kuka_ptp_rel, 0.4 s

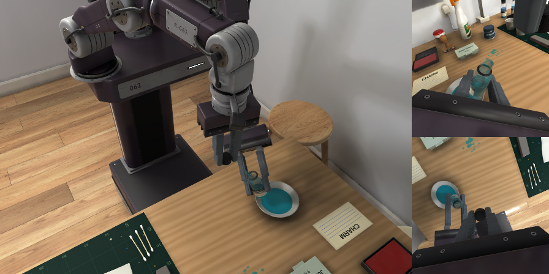R joints -13 52 45 0 83 -154, 547 -71 185, 0 0 -100, -22 -98 0, 23. L joints -20 52 114 0 -45 -27, 594 -6 75, 81 -29 -50, -51 -77 -39, 32. Torso joints 573. Camera 934 -369 727, -60 38 -71, 54 84 0

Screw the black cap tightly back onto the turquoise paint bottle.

R: PTP_REL {A1 0.04, A2 -0.07, A3 1.37, A4 0.00, A5 -1.29, A6 -0.04}
R: GRIP(0.3)
L: PTP_REL {A1 -5.22, A2 -0.61, A3 1.44, A4 0.41, A5 -0.80, A6 17.34}
L: GRIP(22.8)
